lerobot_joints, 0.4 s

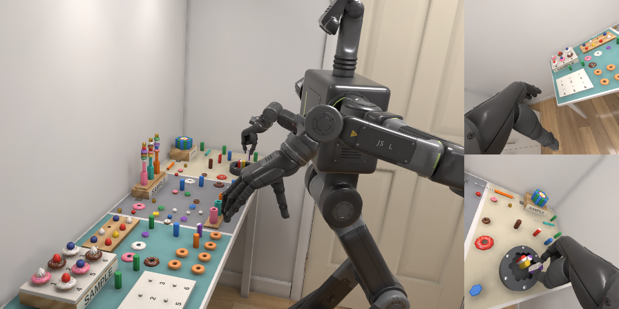R joints -39 21 55 126 32 -76 23, 162 -557 896, -1 2 -100, 66 -75 -2, 4, tips 15 32 124, 16 59 125, 6 45 63, -10 43 56, -22 42 50. L joints 94 116 -79 133 87 -67 19, 276 440 1113, 0 0 -100, -100 0 0, 96, tips 15 12 123, 21 -106 124, 4 -106 125, -13 -107 122, -28 -104 102. Torso joints 367. Base. Camera 409 1195 1503, -9 -94 -33, -99 7 7
{"right_j1.pos": -38.6, "right_j2.pos": 20.7, "right_j3.pos": 55.2, "right_j4.pos": 126.4, "right_j5.pos": 31.7, "right_j6.pos": -76.2, "right_j7.pos": 22.6, "right_grip.pos": 5, "right_thumb_x.pos": 15.0, "right_thumb_y.pos": 32.4, "right_thumb_z.pos": 124.2, "right_index_x.pos": 15.7, "right_index_y.pos": 58.8, "right_index_z.pos": 125.3, "right_middle_x.pos": 6.4, "right_middle_y.pos": 44.9, "right_middle_z.pos": 62.8, "right_ring_x.pos": -10.0, "right_ring_y.pos": 43.4, "right_ring_z.pos": 55.6, "right_little_x.pos": -21.9, "right_little_y.pos": 41.7, "right_little_z.pos": 50.5, "left_j1.pos": 94.4, "left_j2.pos": 115.6, "left_j3.pos": -79.4, "left_j4.pos": 133.0, "left_j5.pos": 86.8, "left_j6.pos": -66.7, "left_j7.pos": 19.4, "left_grip.pos": 100, "left_thumb_x.pos": 15.0, "left_thumb_y.pos": 12.0, "left_thumb_z.pos": 123.1, "left_index_x.pos": 21.1, "left_index_y.pos": -105.7, "left_index_z.pos": 124.2, "left_middle_x.pos": 4.0, "left_middle_y.pos": -106.2, "left_middle_z.pos": 125.3, "left_ring_x.pos": -12.6, "left_ring_y.pos": -106.9, "left_ring_z.pos": 121.5, "left_little_x.pos": -28.1, "left_little_y.pos": -104.4, "left_little_z.pos": 102.2, "t1.pos": 367.3, "forward.pos": 0.0, "left.pos": 0.0, "turn_left.pos": 0.0}

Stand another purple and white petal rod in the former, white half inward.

{"right_j1.pos": -38.1, "right_j2.pos": 19.0, "right_j3.pos": 53.0, "right_j4.pos": 124.2, "right_j5.pos": 29.6, "right_j6.pos": -72.8, "right_j7.pos": 21.7, "right_grip.pos": 0, "right_thumb_x.pos": 15.9, "right_thumb_y.pos": 41.9, "right_thumb_z.pos": 121.6, "right_index_x.pos": 16.7, "right_index_y.pos": 49.7, "right_index_z.pos": 122.4, "right_middle_x.pos": 6.4, "right_middle_y.pos": 44.9, "right_middle_z.pos": 62.7, "right_ring_x.pos": -10.2, "right_ring_y.pos": 43.6, "right_ring_z.pos": 55.4, "right_little_x.pos": -21.3, "right_little_y.pos": 41.2, "right_little_z.pos": 50.9, "left_j1.pos": 94.4, "left_j2.pos": 115.6, "left_j3.pos": -79.4, "left_j4.pos": 133.0, "left_j5.pos": 86.8, "left_j6.pos": -66.7, "left_j7.pos": 19.4, "left_grip.pos": 100, "left_thumb_x.pos": 15.0, "left_thumb_y.pos": 11.9, "left_thumb_z.pos": 123.1, "left_index_x.pos": 21.1, "left_index_y.pos": -105.6, "left_index_z.pos": 124.2, "left_middle_x.pos": 4.0, "left_middle_y.pos": -106.2, "left_middle_z.pos": 125.3, "left_ring_x.pos": -12.6, "left_ring_y.pos": -106.9, "left_ring_z.pos": 121.5, "left_little_x.pos": -28.2, "left_little_y.pos": -104.3, "left_little_z.pos": 102.2, "t1.pos": 367.3, "forward.pos": -0.1, "left.pos": -0.1, "turn_left.pos": 0.0}
